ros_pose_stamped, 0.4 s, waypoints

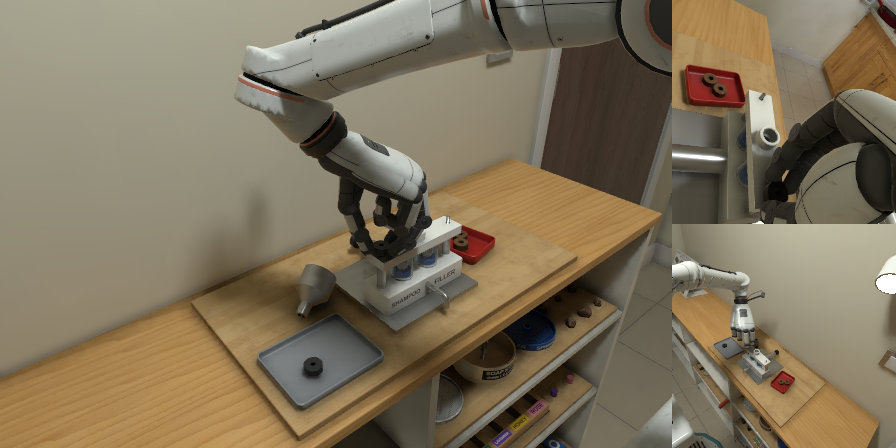R 556 80 148, 1 -1 -100, -48 -88 0, 17, tips 22 45 177, 34 83 178, 9 83 178, -15 61 79, -31 60 72. Base. Camera 63 507 577, 70 -49 -52, -59 -81 -4
pose: {position: {x: 0.5560, y: 0.0800, z: 0.1482}, orientation: {x: 0.969, y: -0.246, z: 0.005, w: 0.003}}
gripper: {position: 0.0165}
thumb: {thumb_x: 0.0216, thumb_y: 0.0454, thumb_z: 0.1768}
index: {index_x: 0.0339, index_y: 0.0830, index_z: 0.1777}
middle: {middle_x: 0.0089, middle_y: 0.0834, middle_z: 0.1778}
ring: {ring_x: -0.0147, ring_y: 0.0612, ring_z: 0.0794}
little: {little_x: -0.0313, little_y: 0.0598, little_z: 0.0721}
base: {forward: 0.0000, left: 0.0000, turn_left: 0.000}

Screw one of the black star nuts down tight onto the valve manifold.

pose: {position: {x: 0.5557, y: 0.0796, z: 0.1482}, orientation: {x: 0.784, y: -0.621, z: -0.001, w: 0.000}}
gripper: {position: 0.0011}
thumb: {thumb_x: 0.0235, thumb_y: 0.0638, thumb_z: 0.1714}
index: {index_x: 0.0317, index_y: 0.0735, index_z: 0.1743}
middle: {middle_x: 0.0086, middle_y: 0.0754, middle_z: 0.1742}
ring: {ring_x: -0.0151, ring_y: 0.0617, ring_z: 0.0790}
little: {little_x: -0.0307, little_y: 0.0598, little_z: 0.0721}
base: {forward: -0.0001, left: 0.0000, turn_left: 0.000}
